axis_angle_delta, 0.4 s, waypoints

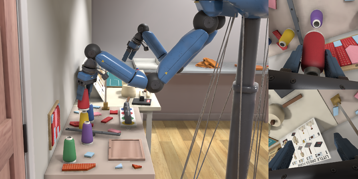R 642 -300 324, 48 -4 -88, 7 100 0, 94. L 609 404 235, 24 -5 -97, 19 98 0, 50. Base. Camera -121 1815 646, 31 -92 -23, -95 -32 2

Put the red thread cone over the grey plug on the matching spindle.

right position: 0.0 0.0 0.0
left position: 1.2 -15.0 -1.4; rotation: -0.90 0.29 -0.34 0.3; gripper: 4.0
base: 0.0 0.0 0.0
